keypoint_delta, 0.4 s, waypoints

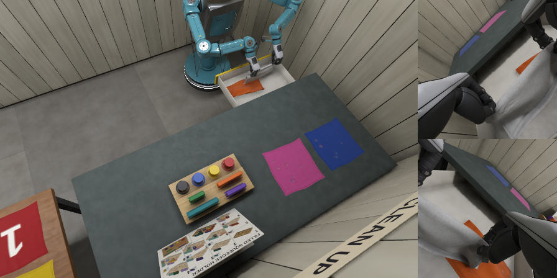R 369 1232 1064, 1 100 0, 48 0 -88, 0, tips 16 32 124, 21 46 124, 5 46 125. L 526 1225 1165, 0 100 0, -48 0 88, 0, tips 14 -38 122, 21 -44 123, 4 -48 124. Base. Camera 2016, 5 91 42, 100 -6 0

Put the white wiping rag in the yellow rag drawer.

R514536475499499500499500500t503533486i498481489m500490494 L518539467500500500499500500t505475489i498516491m501507495 B500500500
